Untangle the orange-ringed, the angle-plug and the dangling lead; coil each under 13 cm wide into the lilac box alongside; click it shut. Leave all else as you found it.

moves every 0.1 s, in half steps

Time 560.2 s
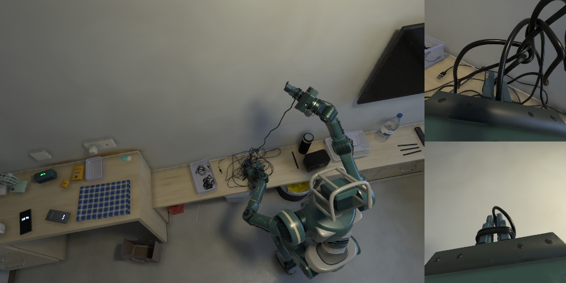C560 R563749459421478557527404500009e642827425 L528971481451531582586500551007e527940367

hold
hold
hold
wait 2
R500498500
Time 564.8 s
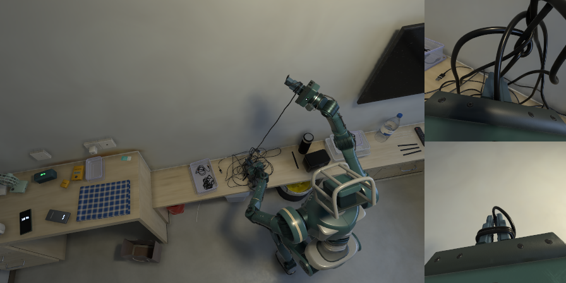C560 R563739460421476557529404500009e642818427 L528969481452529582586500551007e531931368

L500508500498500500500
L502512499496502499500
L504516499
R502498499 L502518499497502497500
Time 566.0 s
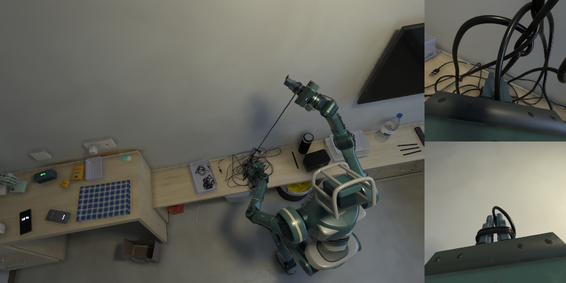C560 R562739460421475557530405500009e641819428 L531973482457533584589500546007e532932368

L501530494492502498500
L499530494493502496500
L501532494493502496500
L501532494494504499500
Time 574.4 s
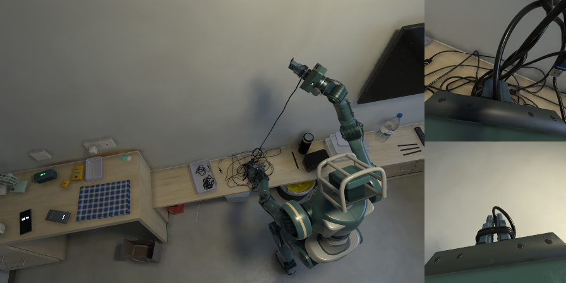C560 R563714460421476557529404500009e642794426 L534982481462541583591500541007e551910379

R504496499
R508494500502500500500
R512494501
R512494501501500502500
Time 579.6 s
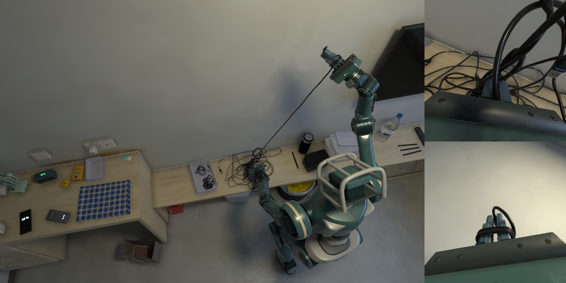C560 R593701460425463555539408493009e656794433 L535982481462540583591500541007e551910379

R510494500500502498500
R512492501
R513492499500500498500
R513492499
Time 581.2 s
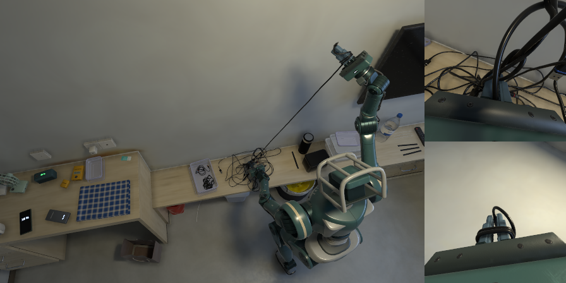C560 R602698460426461554541409492009e660792433 L535982481463540584591500541007e551910379

R513492499
R515492499
R515490497500500498500
R513492499
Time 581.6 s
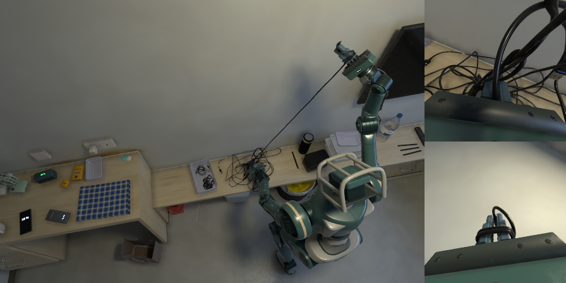C560 R604697460426461554542409492009e661792433 L535982481463540584591500541007e551910379

R513492499
R513492499
R500500500500500500500 L500500500500500500500
R494500499500500498500
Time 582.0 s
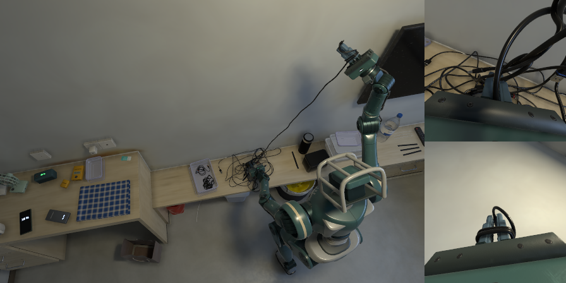C560 R606696460426460554542410491009e662792433 L535981481462540584591501541007e551910379

hold
hold
hold
hold
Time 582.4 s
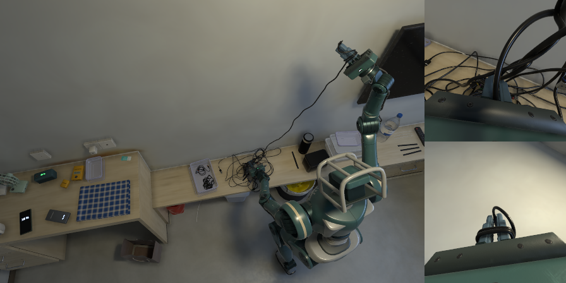C560 R605696460426461554541409491009e662791432 L535981481462540584591501541007e551910379

R498502501
hold
hold
hold
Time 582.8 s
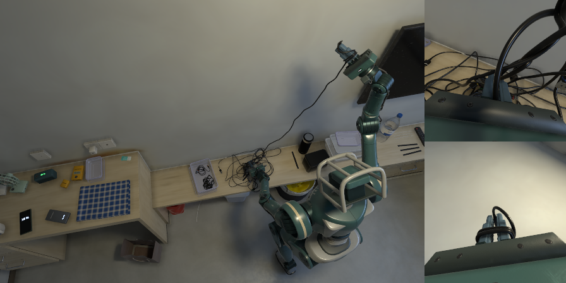C560 R605696460426461554541409491009e662791433 L535981481462540584591501541007e551910379

hold
hold
R492498498499502498500 L500500500500500500527
R484498496
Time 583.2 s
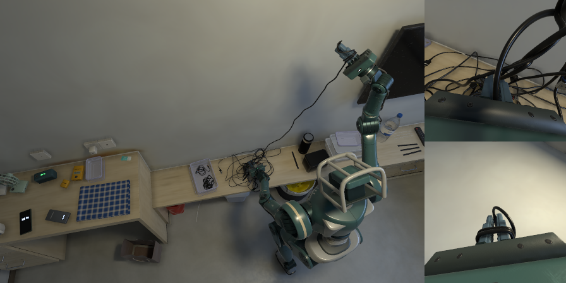C560 R604696460426462555540409491009e661791432 L535981481462540583591501541014e551910379

R479496493499500498500
R479498495 L503500497
R480498497 L509494480
R481498495500500498500 L516484459
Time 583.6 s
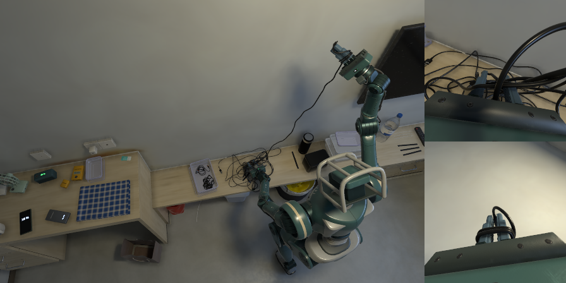C560 R600696460425463555540409492009e659790430 L536981480462540583591501541034e549911376

R481496495 L521476445
R481496493 L526474443
R483498496498500500500 L527476441
R480498497 L527476441
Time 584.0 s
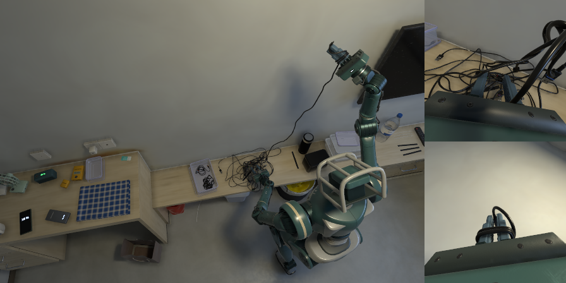C560 R596695459425464555539408493009e657788427 L542976466462540583591501541034e540915361

R479498495499500498500 L526474443e470504447
R481496495 L526474443
R483496496 L524474442
R481498495 L525474440
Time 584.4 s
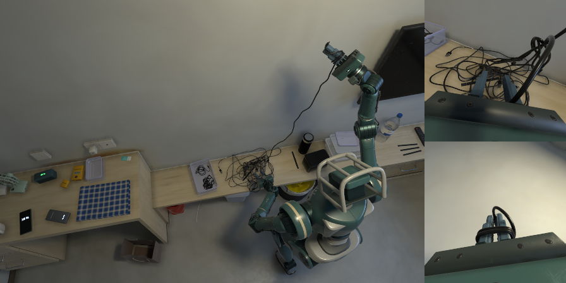C560 R591695458424464555538408493009e654786423 L547970454462540583591501541034e534916350

R481498495499500498500 L518464441506506501500
R481498495 L510450441510512502500
R481498495 L503438437514514503500e447472438
R481498495 L499434436516516504500e445464439
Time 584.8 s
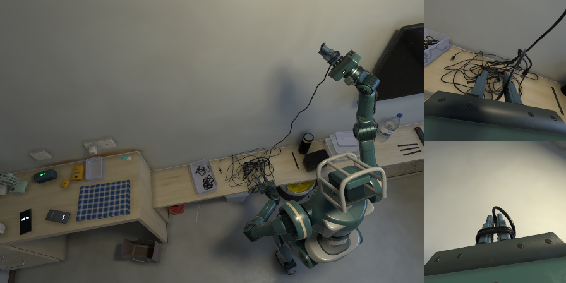C560 R587694457424466555537407493009e652785420 L549959441469534589594499533034e526913338

R481496495 L499434438517516506500e449460440
R481496495499500498500 L500436440517516506500
R486498497 L500454459512512503500
L500480484
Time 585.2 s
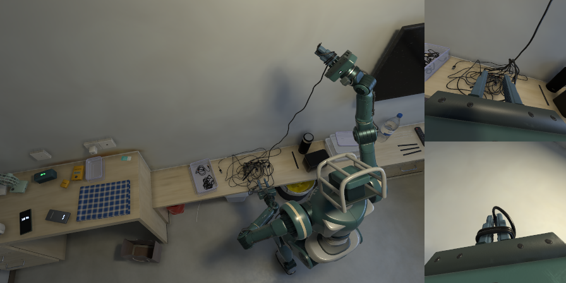C560 R584694456424467555536407494009e650782415 L549949430477525594597500524034e517905327

R501500502
hold
hold
R500494498e502496500 L500496500
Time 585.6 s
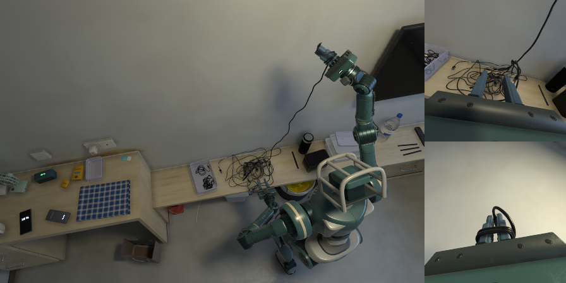C560 R584694456424467555536407494009e650782414 L549948431477525594597500524034e517905326

R500486500e500486500 L500486500e500486500
R502472500e500472500 L500472500e500472500
R500458500e499458494 L498460500e498460500
R500446500e499444477 L500448500e498452500
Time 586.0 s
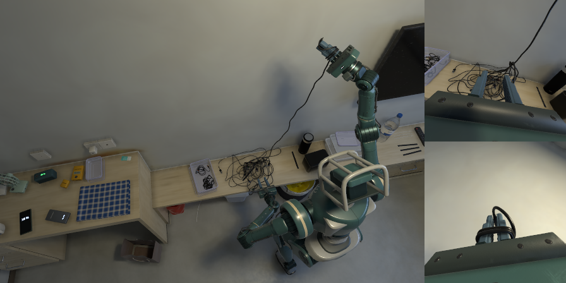C560 R584688456424467555536407494009e650777414 L549943431477525594597500524034e517900326

R499442498e497434452 L500444500e496450499
R499446498e497436454 L500446500e498452500
R500452498e499450487 L500454500e500454500
R500454502e500452492 L500454500e500454500
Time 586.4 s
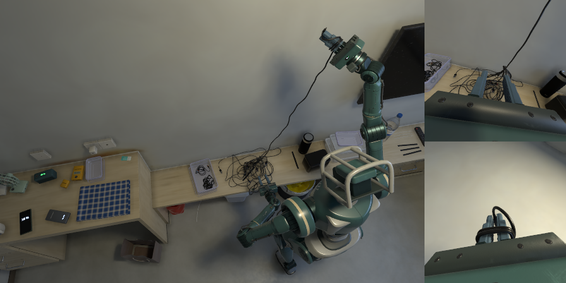C560 R584677455424467555536407494009e649764407 L549932431477524594597500524034e516889326

R501456504e502456500 L500456500e500456500
R501454496e502458509 L500456500e500456500
R500456498e501458504 L500458500e500456500
R500456502e500456500 L500456500e500456500
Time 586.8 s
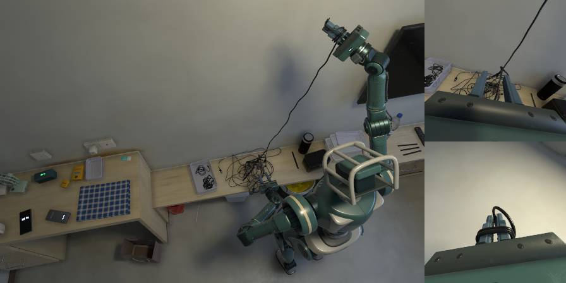C560 R584667456424467555536407494009e650755407 L549921431477525594597500524034e516880326

R500454500e500456500 L500454500e500456500
R500452498e500454498 L500454500e500454500
R500458498e502464527 L500458500e502456500
R500470498e503482556 L500470500e503462503
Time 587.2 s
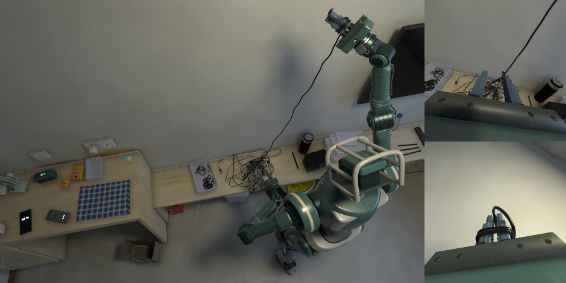C560 R584657455424467555536407494009e650746409 L549912431477524594597500524034e516870326

R501486504e504492544 L500484500e501476502
Re503498515
R500498498
hold
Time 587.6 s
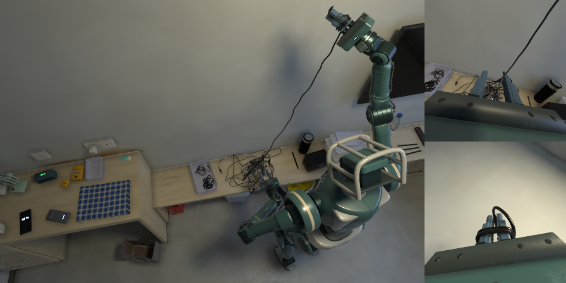C560 R584656456424467555536407494009e650745415 L549911431477525594597500524034e517867326

L500498500
hold
hold
R500506498e500508498 L500506500e500508500
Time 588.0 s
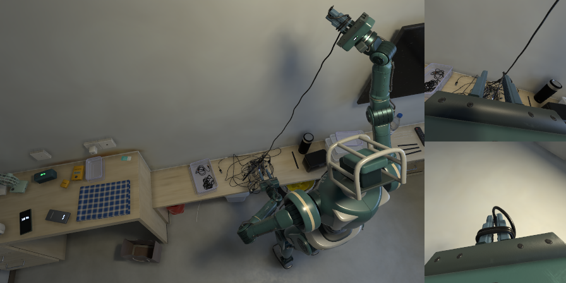C560 R584656456424467555536407494009e650745415 L549911431477525594597500524034e517867326

R500522498e500522498 L500522500e500524498
R502540500e502542509 L500540500e500538498
R502552500e503554523 L500550500e502546500
R500552500e502554519 L500550500e502546500
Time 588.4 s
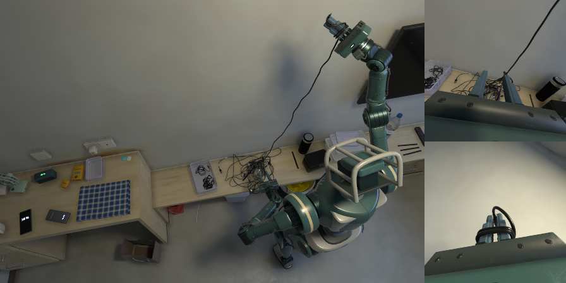C560 R584665456424467555536407494009e650753417 L549920431477525594597500524034e517874326

R500548500e500548508 L500546500e502544500
R500540498e501540496 L500540498e498542500
R500530498e499528471 L500530498e494538499
Re497510468 L500512500e494522499
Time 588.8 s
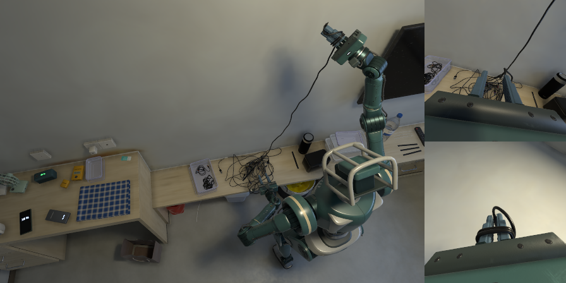C560 R584673456424467555536407494009e650761417 L549928431477525594597500524034e517883326

hold
hold
hold
hold
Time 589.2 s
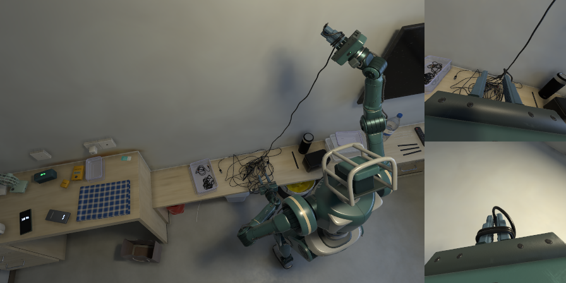C560 R584672456424467555536407494009e650761415 L549927431477524594597500524034e517884326

hold
R514496493497500495500 L496512516494514501506
R528492488496500493500 L492522531489526502500
R536486480 L488526540487532503500
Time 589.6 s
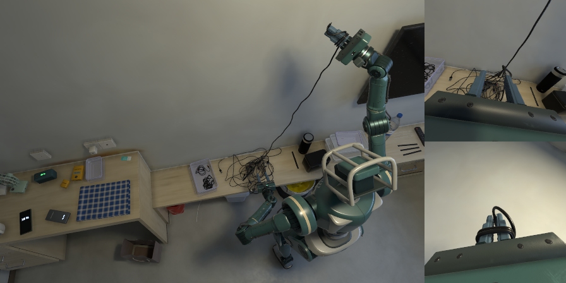C560 R587671454423470556534406496009e651759411 L548930435488529595599501512040e515882328

R535484482 L491528537485532503500
R535484484500500502500 L489528536485532503500
R535484484501500502500 L489526536485532501500
R535484482503500503500 L489526536485532501500
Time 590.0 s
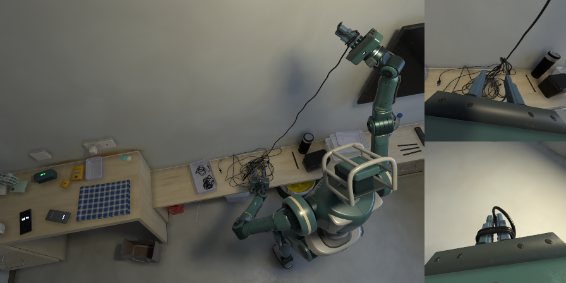C560 R595668451423469556535406495009e655757410 L545936443509539592599503489040e510878334

R535482482 L490526535485532503500
R535482482501500502500 L490528535485532503500
R534482479501500502500 L490528533485532501500
R535484482501500502500 L488528534485532501500
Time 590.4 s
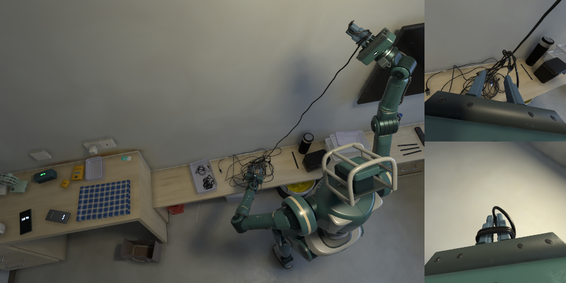C560 R602664447424466555537407494009e658756409 L543942450529548583594501467040e509876342

R537484484501500502500 L489526530485530503500
R537482482501500502500 L493514519489520502500
R533484483501500502500
R520490486 L500502498
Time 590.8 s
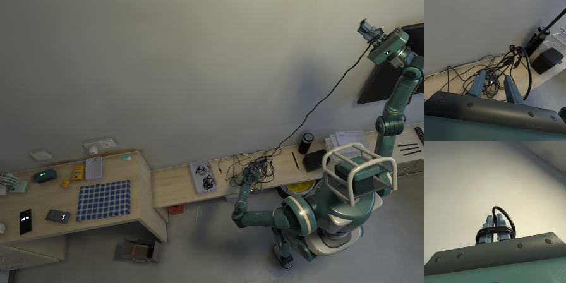C560 R608661444424464555538408493009e662755407 L542944454538553576590500456040e510876348

hold
hold
R500500502
hold
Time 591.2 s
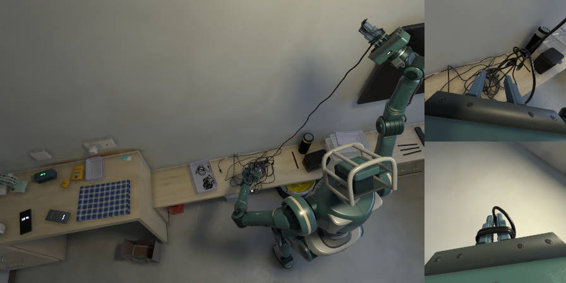C560 R609661444424464555539408493009e662755407 L542944453537553576590500456040e510876348

hold
hold
hold
hold
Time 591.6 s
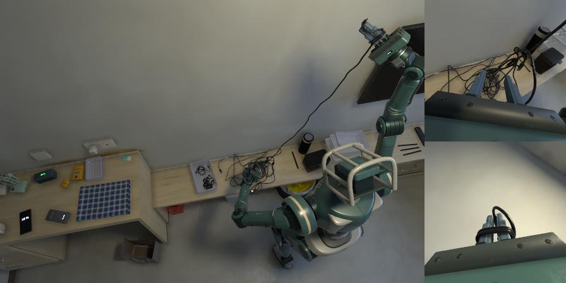C560 R609661443424464555539408493009e662755407 L542944453537553576590500456040e510876348

hold
hold
L506520508500500500506
L510540517498500501500
L516552520
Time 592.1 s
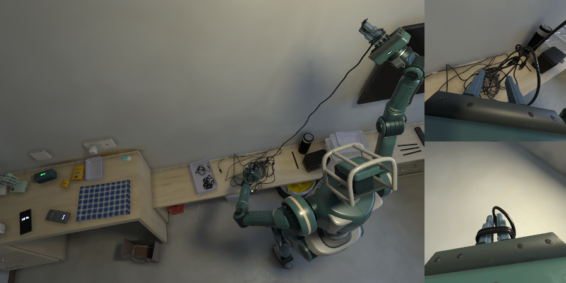C560 R609661443424464555539408493009e662755407 L543948455537554576590500456046e514879350

L514550520497500503500
L516548520
L514538526498500501500
L514530526
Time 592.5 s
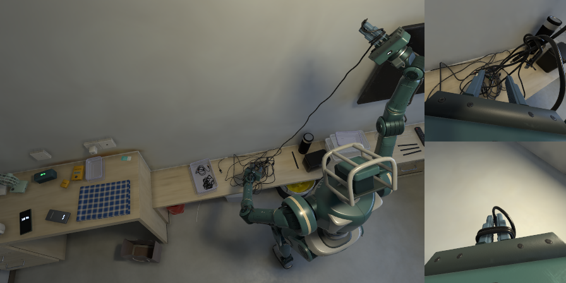C560 R609661443424464555539408493009e662755407 L546958460537556575590500456046e523885356

L513524530
L513524532
L515524532
L515522530
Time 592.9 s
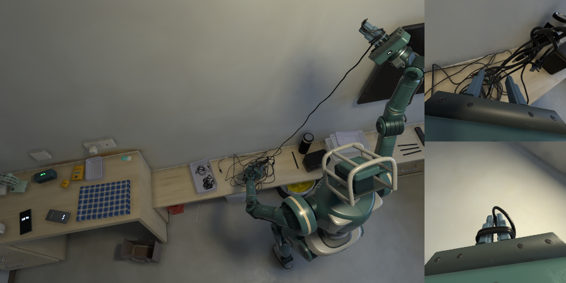C560 R609661443424464555539408493009e662755407 L549963466537556574590500456046e532889364

L513520530
L510514519
hold
hold
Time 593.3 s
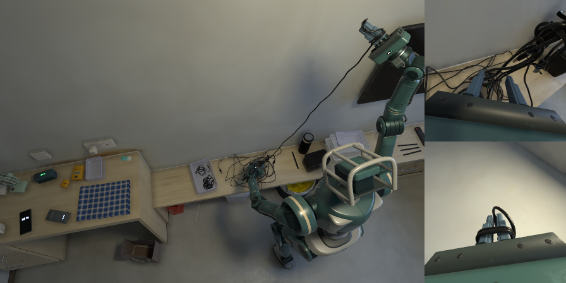C560 R609661444424464555539408493009e662755407 L551966470537556574590500456046e538889370

hold
hold
hold
L498508510500500500492
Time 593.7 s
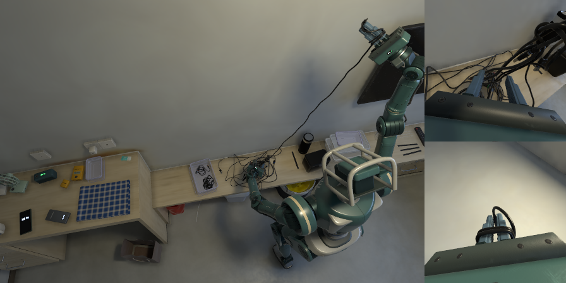C560 R609661444424464555539408493009e662755407 L551966470537556574590500456046e538889370

L499514520
L500516525
L504514517500500502462e549478559
L507508506e529486534
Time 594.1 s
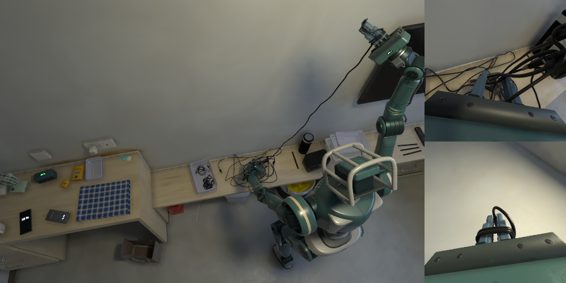C560 R609661444424464555539408493009e662754406 L551969474537556574590500456030e548886381

Le510496511
hold
hold
hold
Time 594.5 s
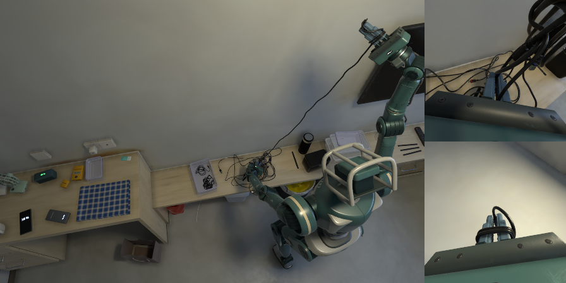C560 R609661443424464555539408493009e662755406 L552969474536556574590501456005e549885383

hold
L500500500
hold
hold
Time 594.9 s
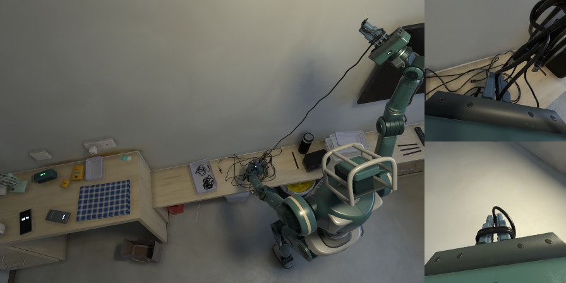C560 R609661444424464555539408493009e662755406 L552969474536556574590501456005e549885383

hold
hold
hold
L498502500500498500500
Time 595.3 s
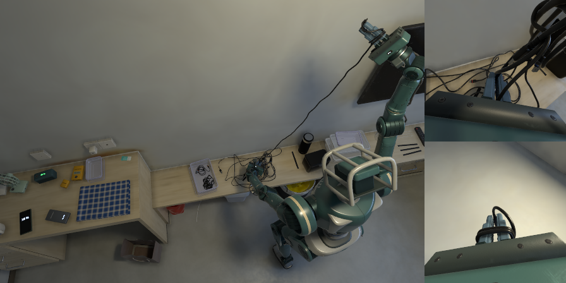C560 R609661443424464555539408493009e662755406 L552969474536556574590501456005e549885383

R504500499 L495504497498496500500
R506498499 L491506494498494500500
R508498500502500500500 L490504491498494500500
R507498498 L490506491498494501500
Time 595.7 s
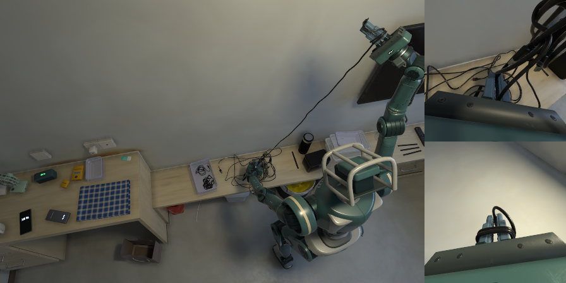C560 R610660443424464554539408493009e662755407 L550970473534557575591500459005e547887379

R508500502 L490506491498494501500
R508500500 L492506492498492500500
R509500498500500500500 L489506493498492500500
R507498498 L489508493496492501500
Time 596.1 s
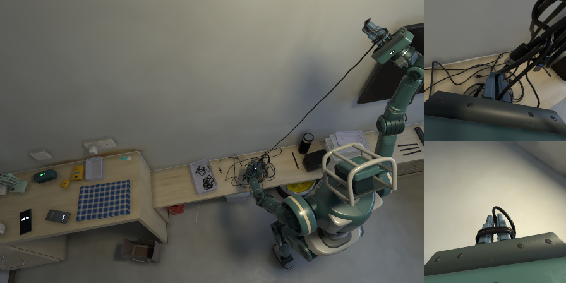C560 R612660444425463554539408492009e663755409 L548971472530558576593500463005e545889375

R506498499 L489508493496494501500
R509498498 L489510493498494500500
R509498496 L487510493498492500500
R508498500500500500500 L491508494496492499500
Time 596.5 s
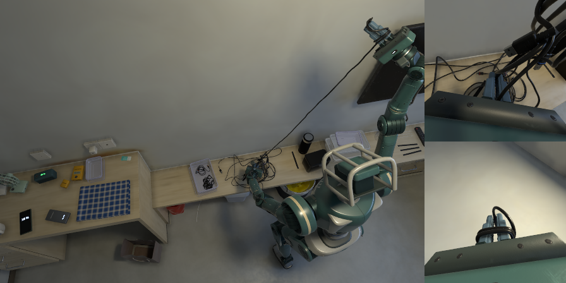C560 R613660444425463554540408492009e664755408 L546972470526559577595500468005e544890374

R506498499 L487508493496494501500
R507498498 L487510493498494501500
R509500498 L487510493496492501500
R511498498 L490512491496492501500
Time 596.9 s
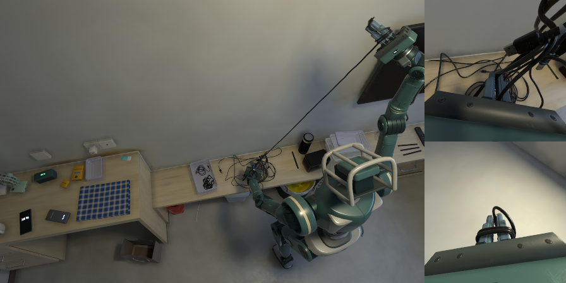C560 R614660444425462554540409492009e664755409 L544973470522560577596499473005e543890372

R511498498 L488514491496492501500
R509498496 L486514488496492501500
R510498494500500498500 L484516488494492501500
R509498496 L482518488493492502500
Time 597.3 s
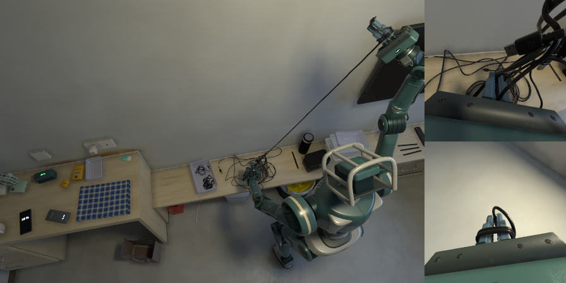C560 R616660444425462554541409492009e665755410 L543974469519561577597499477005e543891371

R512496495 L484518488493492502500
R514496493502500499500 L483520486493492502500
R514496491 L481520485494490501500
R514496495 L481522485494490501500
